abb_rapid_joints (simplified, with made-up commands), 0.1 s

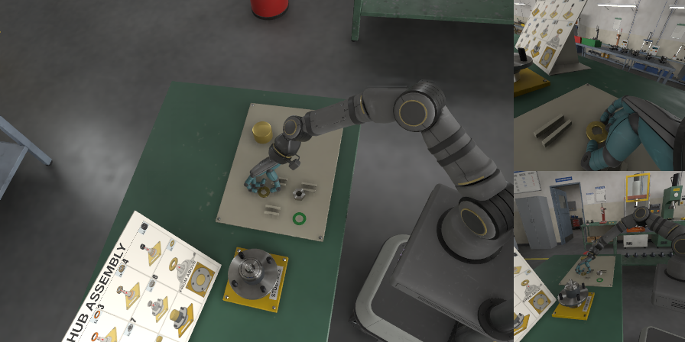R joints 27 57 37 82 27 35 -48, 572 135 -1, -27 48 -84, 87 49 0, 23, tips 13 14 90, 14 63 91, 5 37 62. Torso joints 526. Base. Camera 201 484 1059, 35 -33 -88, -84 -52 -14
MoveAbsJ [27.2,57.1,37.1,81.9,27.1,34.9,-47.6], v10, fine, tool0;
g_MoveTo 22.7;
Set_thumb [13.2,14.5,90.3];
Set_index [13.5,63.1,91.1];
Set_middle [5.0,36.6,62.3];
Set_torso [526.3];
Set_base [0.0,0.0,0.0];

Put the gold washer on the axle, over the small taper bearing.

MoveAbsJ [27.2,57.4,37.2,82.1,27.1,34.6,-47.8], v20, fine, tool0;
g_MoveTo 17.9;
Set_thumb [14.2,17.2,90.4];
Set_index [14.5,58.0,91.1];
Set_middle [5.1,36.1,62.2];
Set_base [-0.1,0.1,0.0];
